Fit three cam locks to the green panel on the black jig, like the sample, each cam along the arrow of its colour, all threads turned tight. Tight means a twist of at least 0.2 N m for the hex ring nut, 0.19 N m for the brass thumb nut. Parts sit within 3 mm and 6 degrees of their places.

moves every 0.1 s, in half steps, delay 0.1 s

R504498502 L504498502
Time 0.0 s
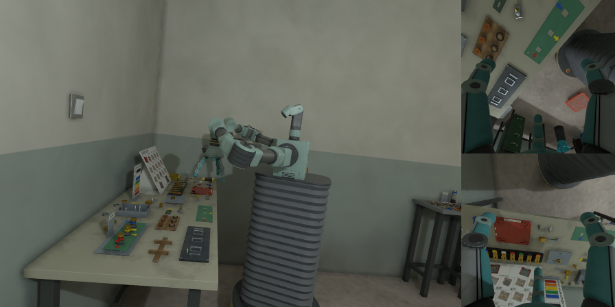C506 R499556671500600500468500405142t500418647i571541647m429541647e536510729 L485563562500600500531500595142t500582647i571459647m429459647e516526504

B503501505
B510502518
R500498500 L500498500 B520504535
B529507551
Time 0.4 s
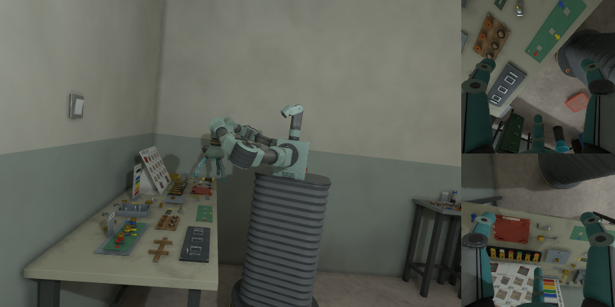C506 R496556668500600500471500404142t500418647i571541647m429541647e533510728 L485562559500600500529500596142t500582647i571459647m429459647e516526502

B535509563
R496500498 B539511571
B540511573
B538511569
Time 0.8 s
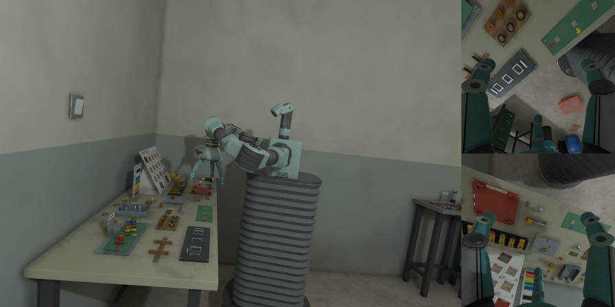C506 R473557649501600500489500401142t500418647i571541647m429541647e503510716 L482563540501600500511500599142t500582647i571459647m429459647e523526491

B533509559
B525506546
B516503529
hold
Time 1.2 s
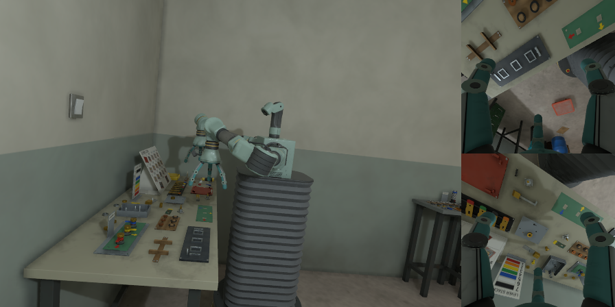C506 R458557629500600500505500400142t500418647i571541647m429541647e474510699 L484563522501600501495499600142t500582647i571459647m429459647e534526480

hold
hold
hold
hold
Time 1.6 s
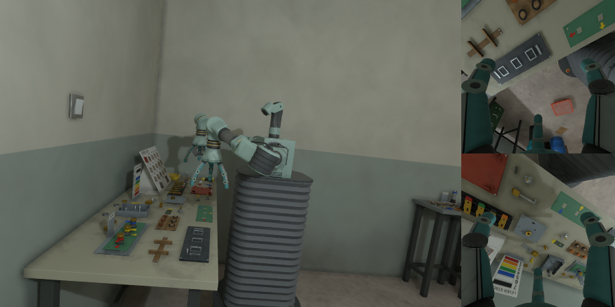C506 R459556629500600500505500400142t500418647i571541647m429541647e471510697 L485562522500600500495500600142t500582647i571459647m429459647e535526479

hold
hold
hold
L506494505
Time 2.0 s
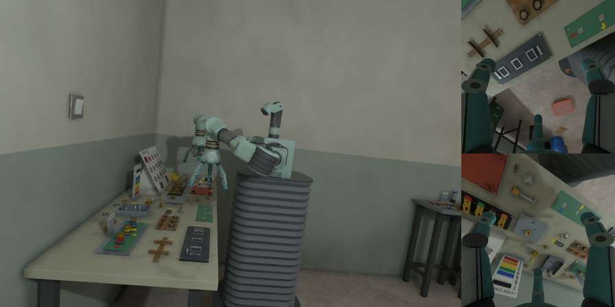C506 R457556628500600500505500400142t500418647i571541647m429541647e471510696 L484563522501600500495500600142t500582647i571459647m429459647e534526479

hold
hold
hold
R501502512t500506500i495497500m505497500
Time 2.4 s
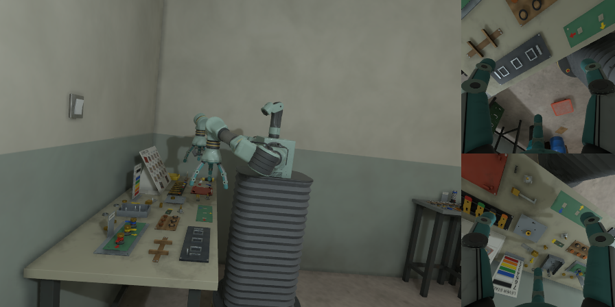C506 R458556628500600500505500400142t500418647i571541647m429541647e471510696 L484562522500600500495500600142t500582647i571459647m429459647e534526479

R501504526500502500500t500512500i490494500m510494500
R501510548500506500500t500511500i490494500m510494500
R499514564500510500500t500509499i491495499m509495499
R499520582500514500500t500506500i491495500m509495500
